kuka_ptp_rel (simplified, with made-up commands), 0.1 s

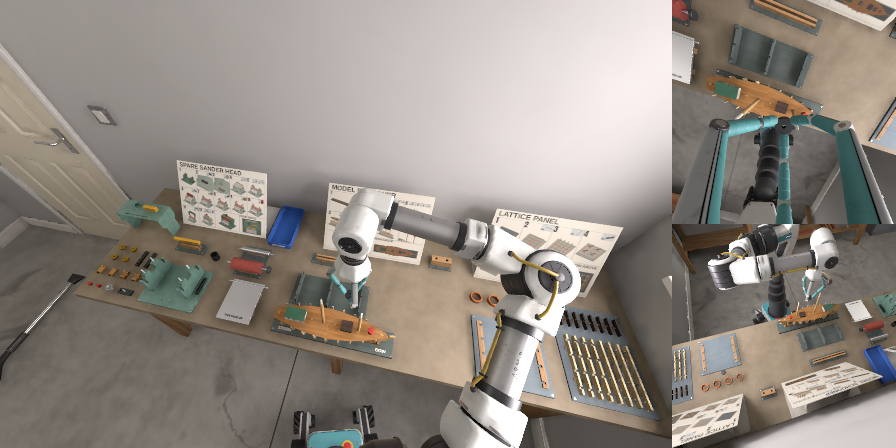R joints 124 36 -97 104 -65 95 5, 433 -69 309, 1 0 -100, -45 -89 0, 22, tips 0 -17 199, 14 9 199, -16 9 199. Torso joints 311. Camera 111 -12 1030, 62 -3 -78, -6 -100 0

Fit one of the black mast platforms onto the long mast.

PTP_REL {A1 0.42, A2 -2.77, A3 0.73, A4 -2.34, A5 0.92, A6 0.45, A7 0.53}
GRIP(6.8)
